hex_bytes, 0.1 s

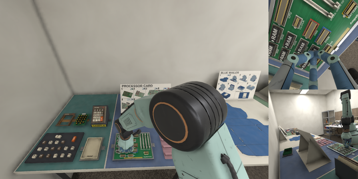R -48 657 305, 0 100 -1, 2 -1 -100, 0, tips 0 -6 146, 5 4 147, -6 4 146. Base. Camera 691, 0 56 83, 100 0 0

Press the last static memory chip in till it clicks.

7F680278B800800800FA2800800800800800800800800800800800800
